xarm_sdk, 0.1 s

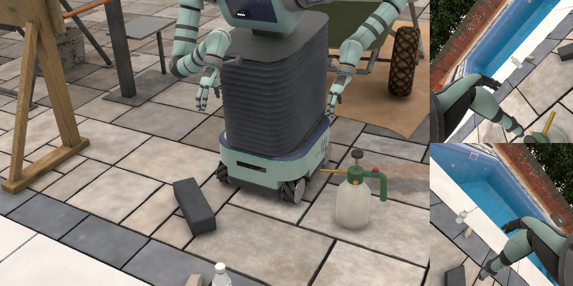R 482 0 589, 0 0 -100, 100 0 0, 81, tips 13 -10 103, 18 89 104, 3 90 105. L 219 340 512, 0 0 -100, -100 0 0, 81, tips 13 10 103, 18 -89 104, 3 -89 105. Camera 1675 828 1301, -70 -49 -52, -53 85 -8
right.set_servo_cartesian([482.3, 0.0, 588.8, 180.0, 0.0, 90.0])
right.set_gripper_position(850)
right.move_thumb(12.6, -10.4, 103.3)
right.move_index(17.8, 89.0, 104.3)
right.move_middle(3.4, 89.7, 105.3)
left.set_servo_cartesian([219.2, 340.0, 512.3, 179.8, 0.0, -90.1])
left.set_gripper_position(850)
left.move_thumb(12.7, 10.3, 103.3)
left.move_index(17.8, -89.0, 104.3)
left.move_middle(3.5, -89.5, 105.3)

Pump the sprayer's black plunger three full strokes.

right.set_servo_cartesian([483.0, 0.7, 588.4, 179.8, 0.0, 90.0])
right.move_middle(3.4, 89.6, 105.3)
left.set_servo_cartesian([219.1, 341.5, 510.6, 179.7, 0.0, -91.1])
left.move_thumb(12.7, 5.3, 104.3)
left.move_index(17.8, -84.0, 105.3)
left.move_middle(3.5, -84.5, 105.3)
